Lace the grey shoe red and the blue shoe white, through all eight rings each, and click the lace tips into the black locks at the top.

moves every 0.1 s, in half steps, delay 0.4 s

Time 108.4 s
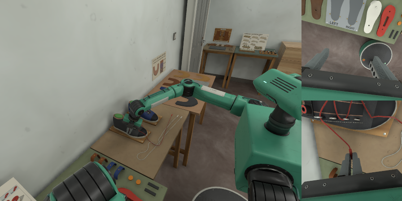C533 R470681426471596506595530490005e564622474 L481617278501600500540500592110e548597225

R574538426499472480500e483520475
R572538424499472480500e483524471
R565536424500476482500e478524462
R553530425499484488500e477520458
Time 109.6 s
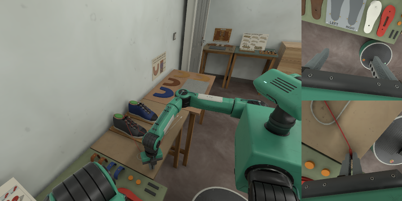C533 R504702381500600500595500530005e555632457 L481617278501600500540500592110e548597225

hold
R502498501
hold
hold
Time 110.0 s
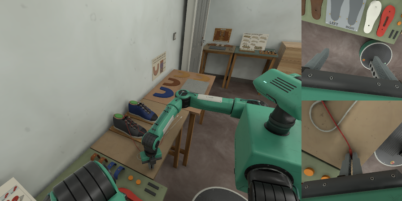C533 R503705385500600500596500530005e556634460 L481617278501600500540500592110e548597225

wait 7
R502498500500500500510
hold
hold
hold
R503496503495500497500
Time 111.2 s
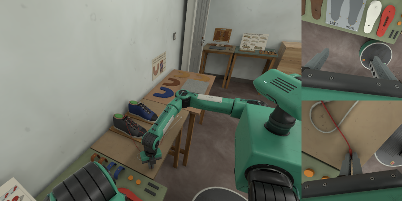C533 R503705385500600500596500530009e556634460 L481617278501600500540500592110e548597225

R501492504484500496500
R500490506469500491500
R500490506453500487500
R500492508447500485500
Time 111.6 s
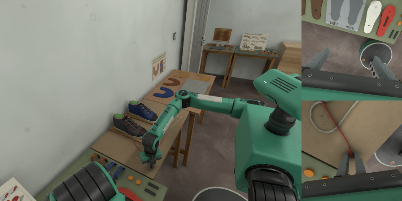C533 R503705385500600499595500530015e556634460 L481617278501600500540500592110e548597225

R500492508442500484500
R498492509442500482500
R499492511442500484500e531574517
R499494511447502485500e527564510
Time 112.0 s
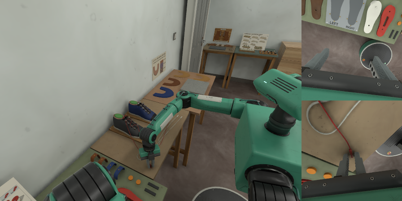C533 R503704386508596474596500530015e562644470 L481617278501600500540500592110e548597225

R500494508458502488500
R501496506471500493500
R502496501
R502498500498500499500
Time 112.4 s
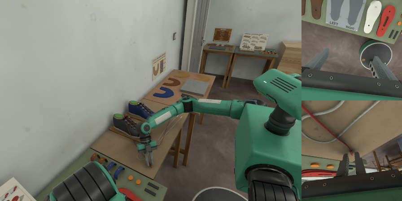C533 R502703388520575436595500530015e569660475 L481617278501600500540500592110e548597225

hold
hold
hold
hold
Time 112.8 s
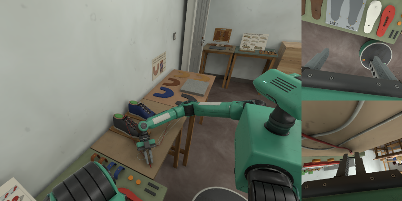C533 R502702389523561425596500529015e570664475 L481617278501600500540500592110e548597225

hold
hold
hold
hold
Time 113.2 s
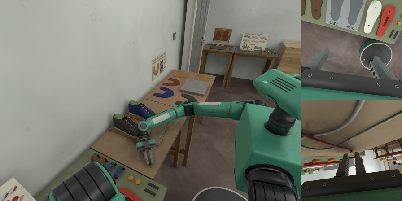C533 R502702389523561425596500529015e570664474 L481617278501600500540500592110e548597225

hold
hold
hold
R504500499500498500500
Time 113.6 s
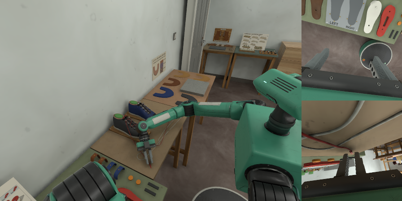C533 R502702389523561425596500529015e570664474 L481617278501600500540500592110e548597225

R505502495500496500500
R505506495500496500500
R503506497500496500500
R502506500
